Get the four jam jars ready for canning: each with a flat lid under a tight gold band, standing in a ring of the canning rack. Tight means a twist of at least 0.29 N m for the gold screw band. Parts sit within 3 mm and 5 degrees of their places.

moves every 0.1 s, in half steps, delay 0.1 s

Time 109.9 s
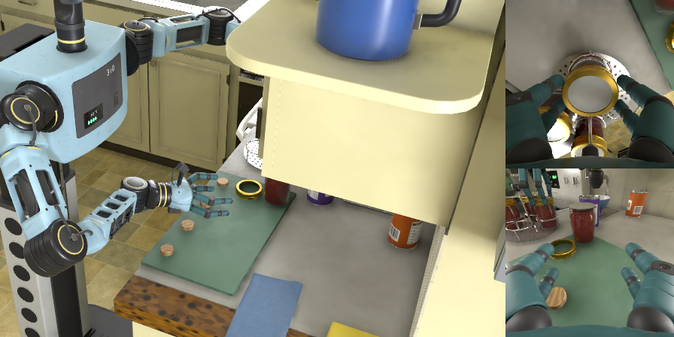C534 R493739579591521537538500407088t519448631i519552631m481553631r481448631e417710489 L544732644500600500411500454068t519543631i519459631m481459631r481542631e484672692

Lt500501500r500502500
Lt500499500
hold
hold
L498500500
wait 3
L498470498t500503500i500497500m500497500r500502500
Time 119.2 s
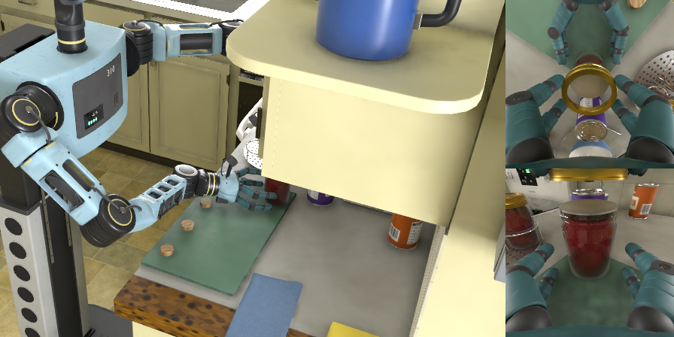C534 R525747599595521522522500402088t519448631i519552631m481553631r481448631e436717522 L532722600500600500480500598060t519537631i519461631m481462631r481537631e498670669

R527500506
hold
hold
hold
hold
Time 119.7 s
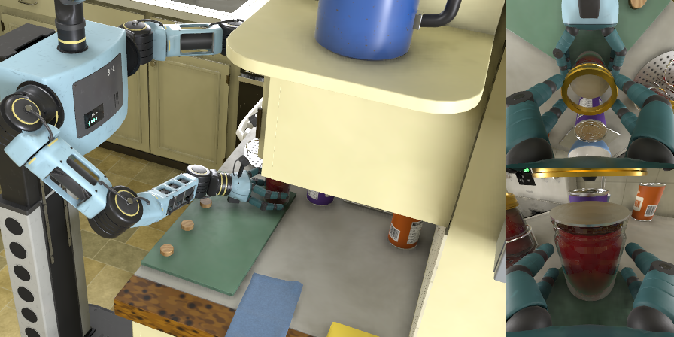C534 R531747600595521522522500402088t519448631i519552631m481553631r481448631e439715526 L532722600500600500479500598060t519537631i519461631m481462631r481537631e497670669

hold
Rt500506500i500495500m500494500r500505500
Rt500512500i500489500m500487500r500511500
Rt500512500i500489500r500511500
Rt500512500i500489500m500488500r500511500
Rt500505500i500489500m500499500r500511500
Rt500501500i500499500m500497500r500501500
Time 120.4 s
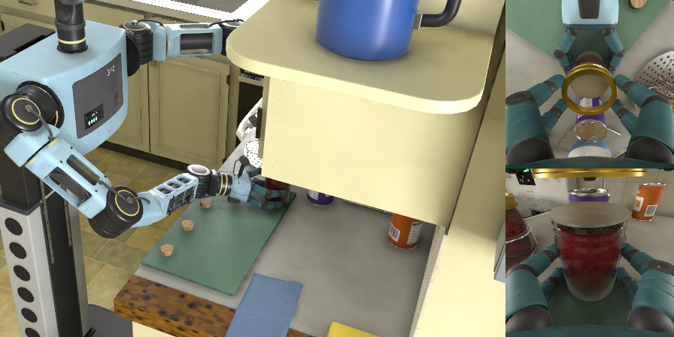C534 R531747600595521522522500402065t519460631i519542631m481542631r481458631e439715526 L532722600500600500479500598060t519537631i519461631m481462631r481537631e497670669

Rt500504500i500494500m500491500r500505500
Rt500508499i500489499m500485499r500511499
Ri500488499
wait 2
Rt500512499i500482498m500479498r500518498 L494514499t500489499i500519497m500518497r500482497
Rt500516498i500475496m500473496r500525496 L494528499t500485498i500525495m500525495r500475495
Rm500472496 L494536499i500525495m500525495
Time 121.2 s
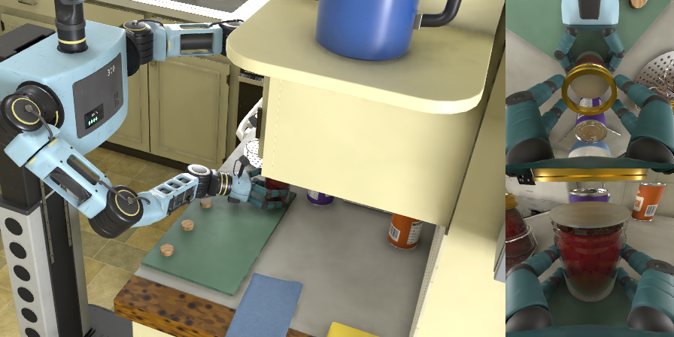C534 R531747600595521522522500402062t519462631i519540631m481541631r481460631e439715526 L532723600500600500479500598059t519537631i519462631m481463631r481537631e497670669

Rt500516497m500472495 L496532500
L496526500t499485498
L496520500
L498512498
hold
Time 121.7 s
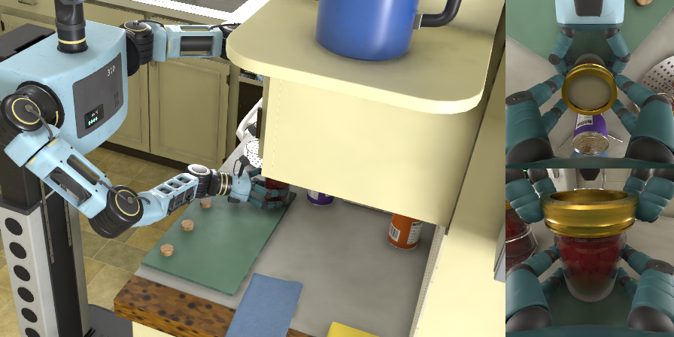C534 R531747600595521522522500402061t519462630i519539631m481541631r481461631e439715526 L532729600500600500479500598059t519537631i519462631m481463631r481536631e497673669

hold
L496500498
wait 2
R498498498500496500500 L496500500500536500500
R498498498500492500500 L496500500500574500500
R498498496502486500500 L496500498500610500500
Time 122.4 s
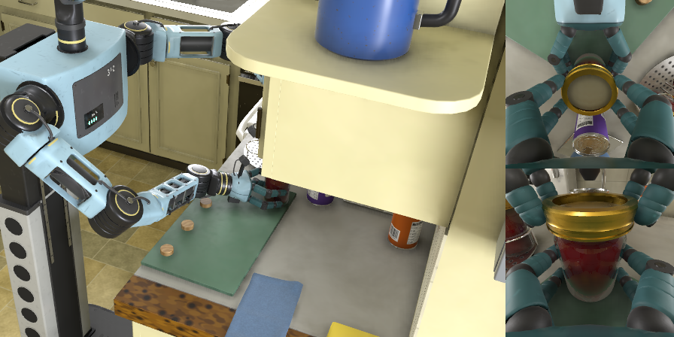C534 R531747600595521522523500403061t519462630i519539631m481541631r481461631e439715526 L532729600500600500482500598059t519537631i519462631m481463631r481536631e497673669

R498500496502484498500 L496502498500630500500
R498500496502484498500 L496502498500640500500
R498498496500484498500 L498502498500646500500
R500498496500482500500 L498502498500646500500
R500498496500482500500 L498502498500648500500
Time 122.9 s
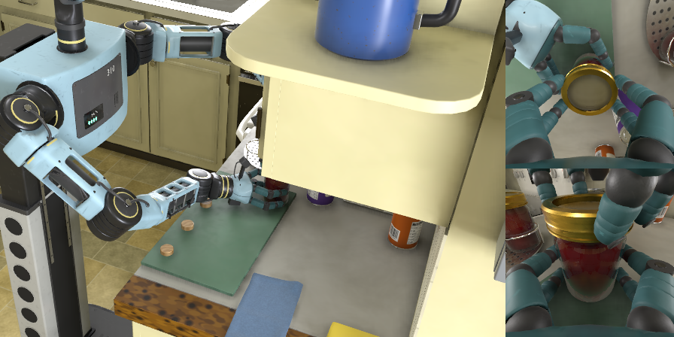C534 R531747601593521531532500405061t519462630i519539631m481541631r481461631e439714523 L532729600500600500563500578059t519537631i519462631m481463631r481536631e497673669

R500498496500482500500 L498500500502648500500e500494500
R498498496500482500500 L496500500502648500500
R498498496502482500500 L496500500500646500500
R498498496502482500500 L498500500500646500500
R498498496502482498500 L498502500500646500500
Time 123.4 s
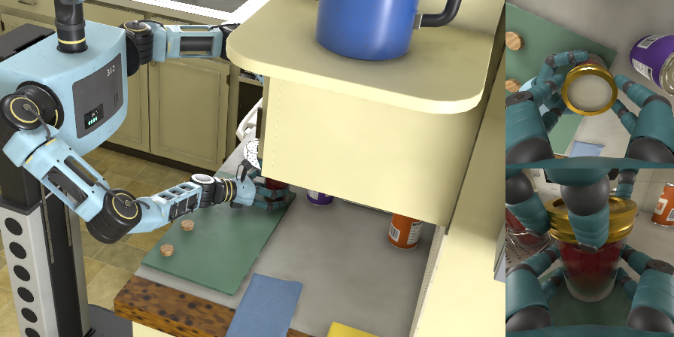C534 R531747601588521542543500410061t519462630i519539631m481541631r481460631e439712519 L532730600500600500599500488059t519537631i519462631m481463631r481537631e497673669

R500498496500482498500 L498502500500646500500
R500498496500482500500 L498500500500646500500
R498498496500482500500 L498500500500646498500e500494500
R498498496502482500500 L498500500500648498500
R498498496502484500500 L498500500500648498500
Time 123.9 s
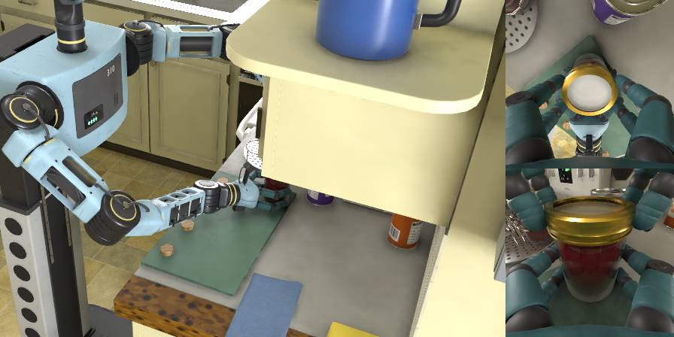C534 R531747600583521552553500415061t519462630i519539631m481541631r481460631e439711516 L532730600500600500543500410059t519537631i519462631m481463631r481537631e497673669

R498498496502484500500 L498502500502648500500
R498498496500482500500 L498500500502646500500
R498498498500482498500 L498500500500646500500
R498498498500482498500 L498500500500646500500
R498498498502482500500 L498502498500646500500
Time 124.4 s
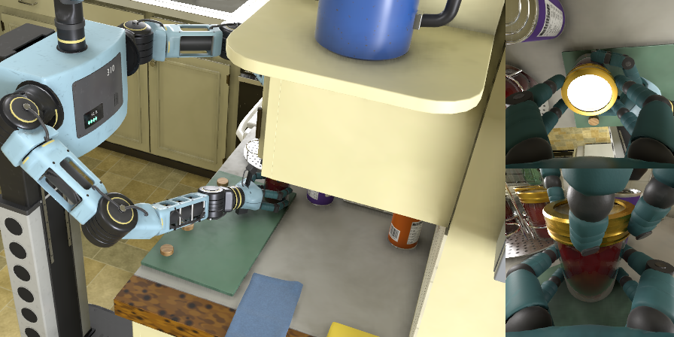C534 R531747600576521561563500422061t519462630i519539631m481541631r481460631e438712515 L532730600500600500446500416059t519537631i519462631m481463631r481537631e497672669

R498498496502484500500 L498500498500648498500
R498498496500484500500 L498500498500648500500e502494496
R498498496500484500500 L498502498500648500500
R500498496500482500500e484526524 L498500498500646500500
R498498496502482500500 L498500498500644500500
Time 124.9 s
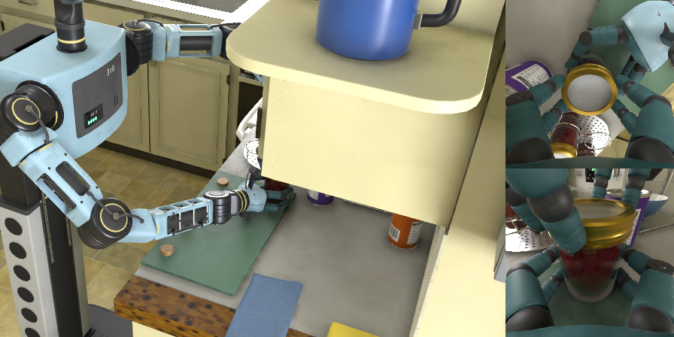C534 R531747600569521569571500430061t519462630i519539631m481541631r481460631e435716517 L532731600500600500400500502059t519537631i519462631m481463631r481536631e497672669

R498498498502484500500 L498500498500630500500
R498498498502488500500 L498500498500612500500
R498498498502490498500 L496500500500588500500
R498498498502492500500 L496500500500564500500
L496500500500540500500
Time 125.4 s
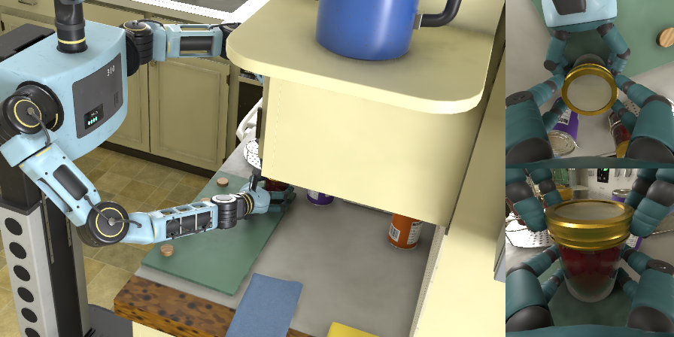C534 R531747600561521576578500437061t519462630i519539631m481541631r481460631e433719520 L532731600500600500436500577059t519537631i519462631m481463631r481536631e497672669

R496498498500496500500
hold
R496498500 Li501526495r501475494
hold
Rt499517498i500478496m500474496r500526495
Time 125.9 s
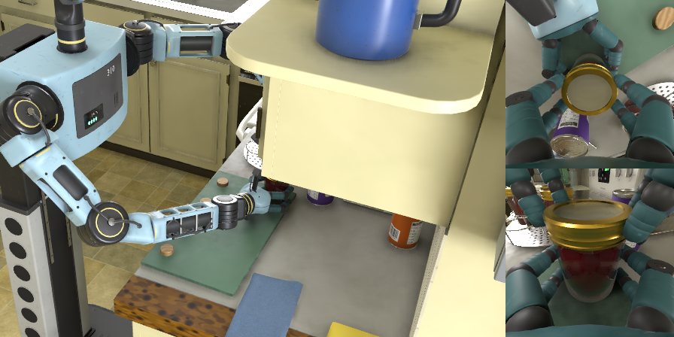C534 R532747600561521576578500437061t519462631i519538631m481540631r481460631e433719521 L532731600500600500449500586058t520536631i519462631m481463631r481536631e497672669

Rt500508500i500489499m500487499r500513499
Rt501500500i500500501m500499500r500499500 L496498500
R496496500t500498500i500502500m500502500r500498500
Rt500496500i500504500m500504500r500496500 L498496500
R489494489t499490500i500511500m500510500r500490500 L498480500500500500500
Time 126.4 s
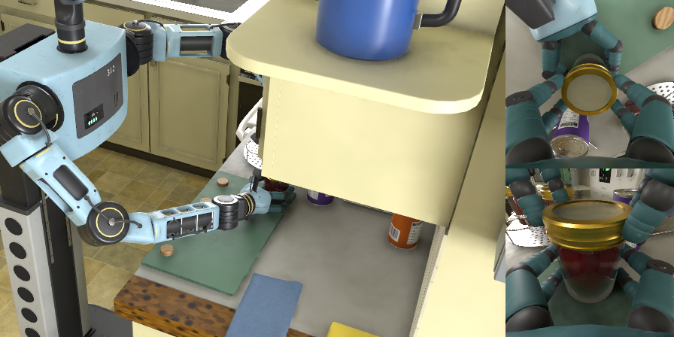C534 R532747600560521577579500438065t519459631i519540631m481542631r481457631e433719521 L532731600500600500450500586058t519537631i519462631m481463631r481536631e497672669

R475490472t499486500i500512500m500512500r500488500 L498454498500492500500
R459486452500500500500t500491500m500508500r500493500 L494426505500474498500
R442482435t500497500 L489406515500452498500
R429476430498506500500e458476395 L485410534500430500500
R416470440496512502500e477432378 L483432550500412500500e482474542
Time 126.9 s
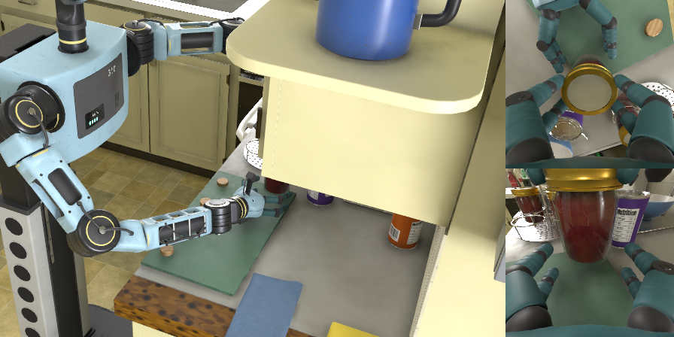C534 R526746593560521577579500438089t519447631i519552631m481552631r481448632e429719513 L531720602500600500437500578058t519537631i519462631m481463631r481536631e497669670

R410462460498518502500e519370376 L482458562500402500500e477482550
R409460474500526504500e543338400 L480480568500398500500
R412466478500532504500e542354434 L478490570500400500500
R414472478497538506500e525398462 L479494572500398502500
R412474480496540504500e504448476 L477496572500396502500
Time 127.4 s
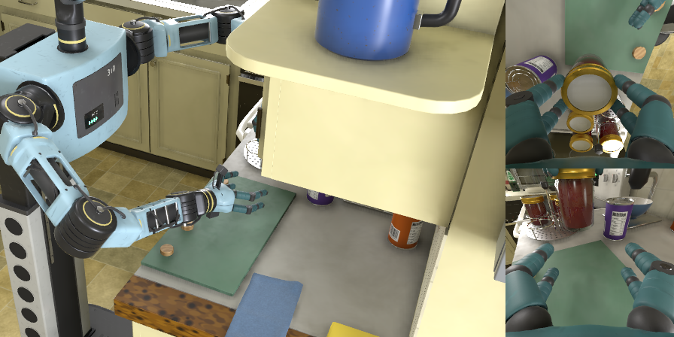C534 R510738586571522567568500427089t519448631i519552631m481552631r481448632e432697491 L528714614501600500402501522058t519537631i519462631m481463631r481536631e492666680

R410472484496540502500 L475496573500394502500
R413470488498538498500 L475496573500394500500
R417470492500536496500 L475496575502394500500
R427472493502532496500 L477496574502394500500
R441476493504526496500 L477496574500394502500
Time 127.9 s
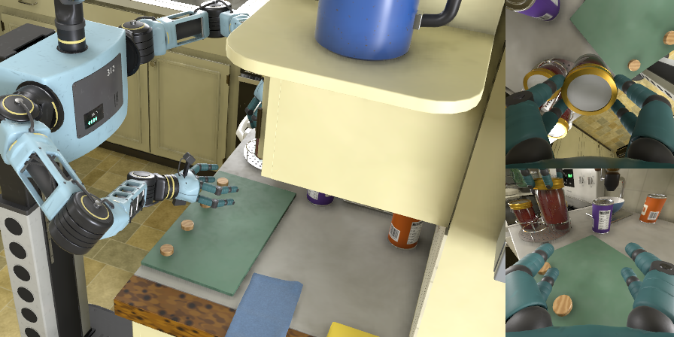C534 R493733583586523546547500412089t519448631i519552631m481552631r481448632e431692488 L524714629501600500413500451058t519537631i519462631m481463631r481536631e483667692

R457482494504518496500 L477496572500394500500
L477496572500394500500
L478496570500394500500i501525495m501525495r501476494
R494498499 L480494566500394502500
L485496560500394502500i501525495m501525495r501476494
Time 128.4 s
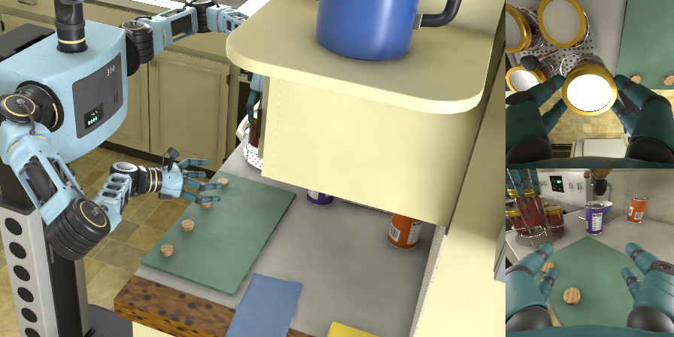C534 R487730582590521538539500408089t519448631i519552631m481552631r481448632e429696488 L520714644501600499468500405058t519537631i519462631m481463631r481536631e472668702

L492496547502394502500i501525495m501525495r501476494
L501496532502400500500i501525495m501525495r501476494
L507500515502414500500i501525495m501525495r501476494
L511502505500434500500i501525495m501525495r501476494
Li501525495m501525495r501476494
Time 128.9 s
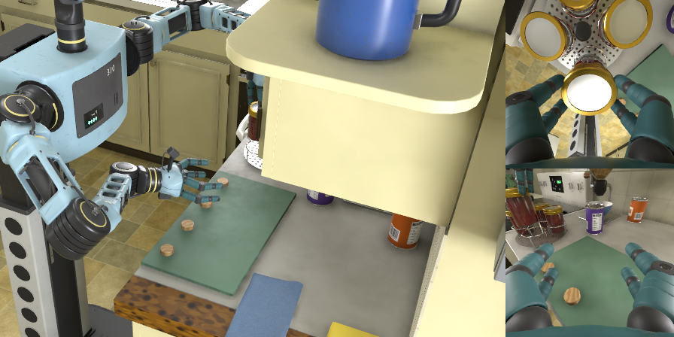C534 R487730582590521538539500408089t519448631i519552631m481552631r481448632e429696488 L520714652500600500535500406058t519537631i519462631m481463631r481536631e466668706

L502498498i501525495m501525495r501476494
Li501525495m501525495r501476494
Li501525495m501525495r501476494
L496496498502500500500i501525495m501525495r501476494
Li501525495m501525495r501476494
Li501525495m501525495r501476494
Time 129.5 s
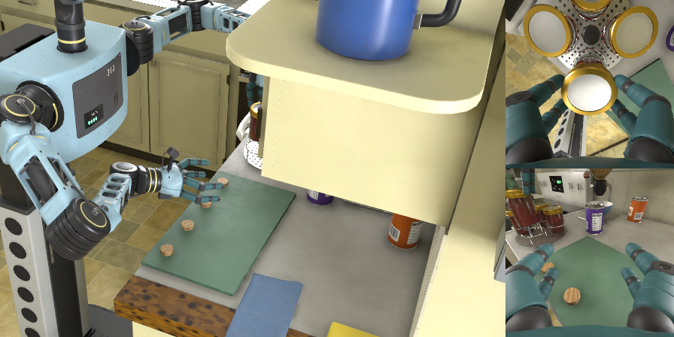C534 R487730582590521538539500408089t519448631i519552631m481552631r481448632e429696488 L521715652500600500546500411058t519537631i519462631m481463631r481536631e467668706

Li501525495m501525495r501476494
L498506498i501525495m501525495r501476494
L500522496i501525495m501525495r501476494
L500534496i501525495m501525495r501476494
L500540498i501525495m501525495r501476494
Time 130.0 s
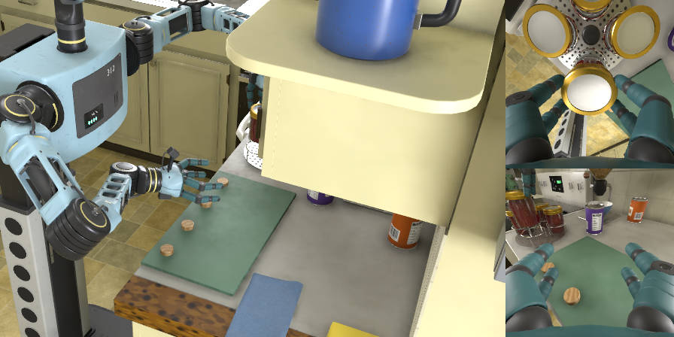C534 R487730582590521538539500408089t519448631i519552631m481552631r481448632e429696488 L521716652500600500546500411058t519537631i519462631m481463631r481536631e467669706

L498544498i501525495m501525495r501476494
L496546498i502525495m501525495r501476494
L496546498i502525495m502525495r502476494
L496542498i502525495m502525495r502476494
L496534500i502525495m502525495r502476494
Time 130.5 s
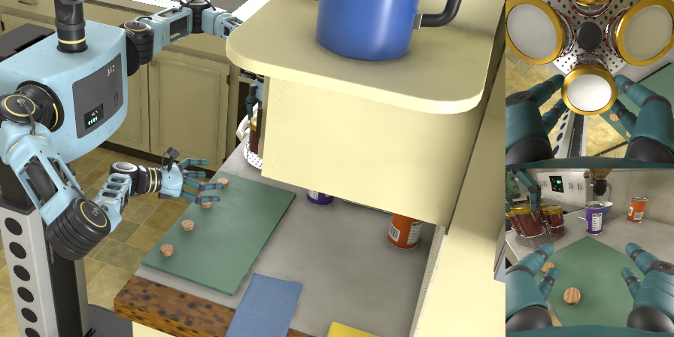C534 R487730582590521538539500408089t519448631i519552631m481552631r481448632e429696488 L521726651499600500546500411058t519537631i519462631m481463631r481536631e467670705

L496524498i502525495m502525495r502476494
L496514498i502525495m502525495r502476494
Li502525495m502525495r502476494
Li502526495m502525495r502476494
Li502526495m502525495r502476494
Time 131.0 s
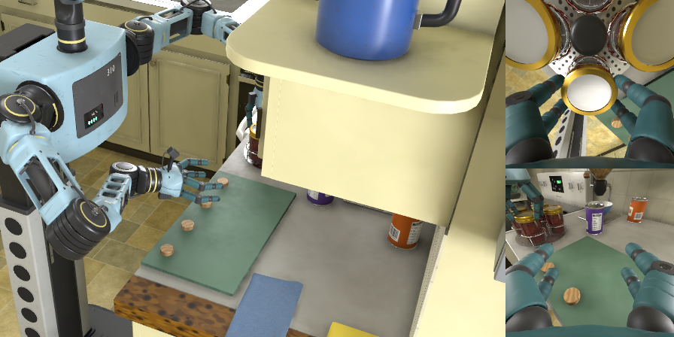C534 R487730582590521538539500408089t519448631i519552631m481552631r481448632e429696488 L521732651500600500546500411058t519537631i519462631m481463631r481536631e467670705

Li502525495m502525495r502476494
Li502525495m502525495r502476494
L498500500t499491499i501516498m501515498r501485498
Lt500499500i500503500m500503500r500497500
Lt500502500i500498500m500498500r500502500
Lt500503500i500496500m500496500r500503500
L498500498t500507500i500493500m500493500r500508500
Lt500510500i500490500m500490500r500511500
Lt499507500i500495500m500493500r500508500
L496496498t499503500m500497500r500504500
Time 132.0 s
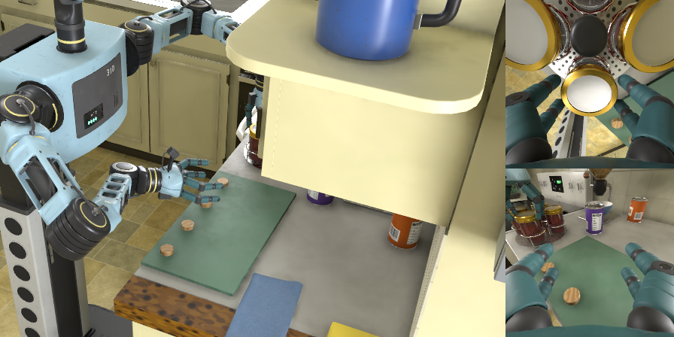C534 R487730582590521538539500408089t519448631i519552631m481552631r481448632e429696488 L521732651500600500546500411074t519545631i519455631m481456631r481544631e467670705

hold
hold
L498476500
L498452500
L496420500500500498500
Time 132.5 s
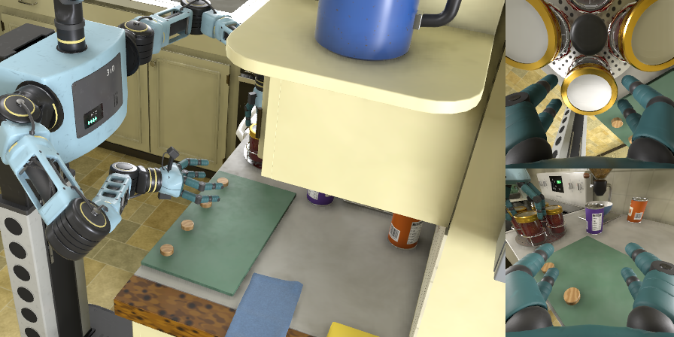C534 R487730582590521538539500408089t519448631i519552631m481552631r481448632e429696488 L521731651500600500546500411079t518548631i519453631m481453631r481548631e467670705

L494400501500500496500
L490390505501500488500
L485390511504500478500r500499500
L482400520507500465500
L478414526508500457500e446500527
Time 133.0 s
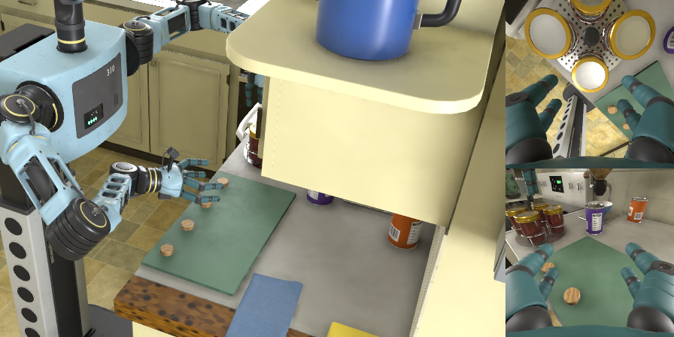C534 R487730582590521538539500408089t519448631i519552631m481552631r481448632e429696488 L521713652506600500546498411079t518548631i519453631m481453631r481547631e465668707

L477432528508500453500e436508528
Re500502498 L477446528508500455500e434514524
L480460522507500463500
L486472517503500472500
L491484509502500484500
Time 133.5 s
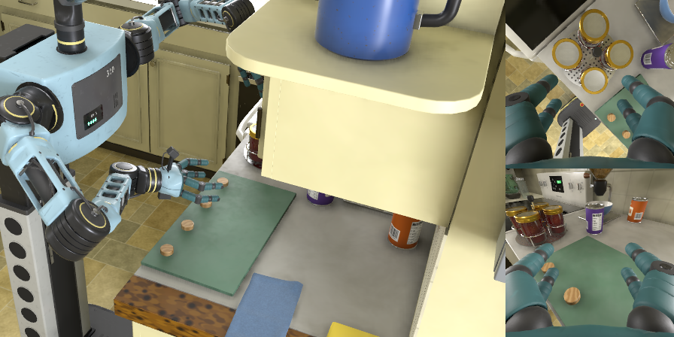C534 R487730582590521538539500408089t519448631i519552631m481552631r481448632e429697488 L517699658535593505544489411079t518548631i519453631m481453631r481547631e452669712

hold
L496496500
hold
hold
hold
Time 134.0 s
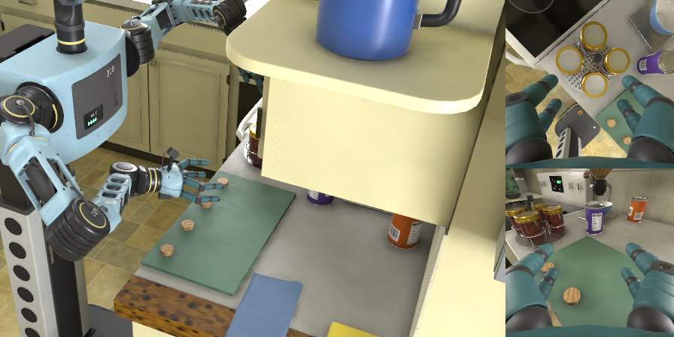C534 R487730582590521538539500408089t519448631i519552631m481552631r481448632e429697488 L517697659542591506543486411079t518548631i519453631m481453631r481547631e449670713

hold
hold
hold
hold
hold
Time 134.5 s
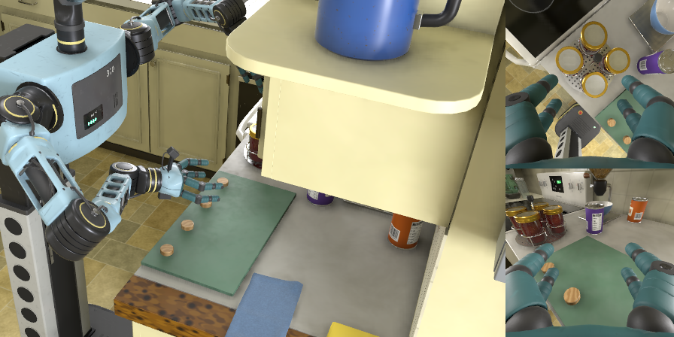C534 R487730582590521538539500408089t519448631i519552631m481552631r481448632e429697488 L517697659542591506543487411079t518548631i519453631m481453631r481547631e449670713

done
